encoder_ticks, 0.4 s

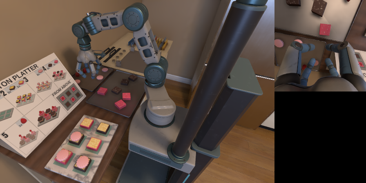R joints 62 -67 19 95 -1 66 -50, 530 -108 126, -1 0 -100, 56 83 0, 54, tips 0 -37 157, 36 0 157, 0 37 158, -36 0 157. Torso joints 578. Base. Camera 19 500 645, 24 -72 -66, -93 -36 5
2752,1283,2270,3133,2039,2797,1478,54,0,-37,157,36,0,157,0,37,158,-36,0,157,578,0,0,2048

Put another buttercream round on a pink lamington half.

2632,1464,2440,2915,2046,2838,1516,55,0,-37,158,37,0,157,0,37,158,-37,0,157,578,0,0,2048
